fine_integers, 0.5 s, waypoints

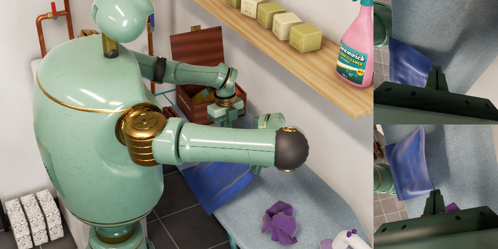R 417 -134 977, 1 31 -95, 100 2 2, 2. L 417 54 979, 3 -10 -99, 99 11 2, 2. Base. Camera -268 -1173 2016, 33 75 -58, 91 -41 -1
41737,-13406,97665,-20351,-20852,-3423,175,41715,5430,97902,20349,22696,-844,175,0,0,0

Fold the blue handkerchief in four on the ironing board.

47835,-13333,97581,-20522,-21029,-3813,0,47765,5471,97900,19125,23295,-327,22,0,0,0
